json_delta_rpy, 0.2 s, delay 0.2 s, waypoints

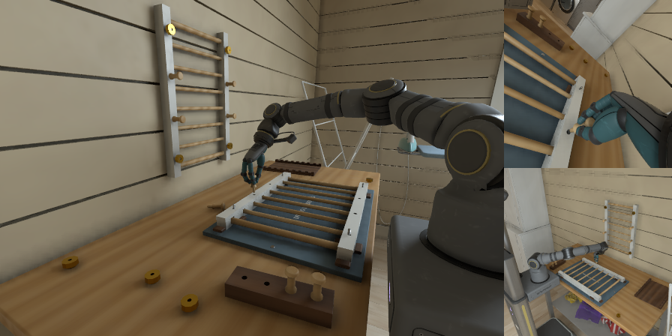R 541 -166 90, 0 0 -100, 34 94 0, 3, tips 13 31 104, 20 45 105, 5 49 105. Base. Camera 216 474 309, 45 -86 -24, -89 -46 0

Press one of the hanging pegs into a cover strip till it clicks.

{"arm": {"position": {"x": -2.6, "y": -0.2, "z": -2.9}, "rotation": {"roll": -0.4, "pitch": -4.3, "yaw": 0.0}, "grip": 0.00, "thumb": {"thumb_x": -0.1, "thumb_y": 7.8, "thumb_z": -2.3}, "index": {"index_x": -0.6, "index_y": -2.2, "index_z": -0.9}, "middle": {"middle_x": -0.1, "middle_y": -5.6, "middle_z": -2.6}}}
